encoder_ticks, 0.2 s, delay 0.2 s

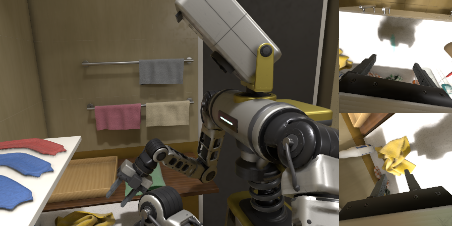R joints 1 18 -22 134 -2 -90 -62, 416 -172 124, 67 0 -74, -74 0 -67, 48. L joints 21 36 -32 131 34 -106 40, 383 177 122, 34 -5 -94, 15 99 0, 101. Torso joints 486. Base. Camera 355 559 571, -16 -96 -23, -98 17 -3
2058,2247,1802,3571,2025,1026,1340,48,2282,2454,1687,3536,2434,846,2505,101,486,0,0,2048

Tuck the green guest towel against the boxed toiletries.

2058,2247,1801,3571,2024,1025,1340,48,2281,2455,1688,3537,2434,847,2505,101,486,0,0,1877
